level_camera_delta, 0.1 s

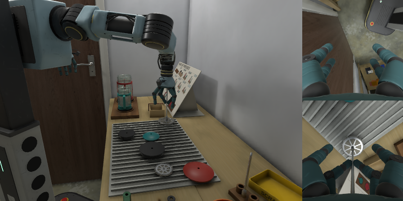R 69 315 908, -4 100 -7, -87 0 49, 78, tips 19 -47 131, 19 47 131, -19 8 128, -19 -8 128. L -513 202 1178, 0 100 0, -17 0 -99, 80, tips 19 48 131, 19 -48 131, -19 -48 131, -19 48 131. Base. Camera 1201, 0 32 95, 100 1 0

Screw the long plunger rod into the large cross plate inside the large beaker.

R494502506500554500501t500501500i500500500m500486493r500513493 L500500500500500500501t500500500i500500500m500500500r500500500
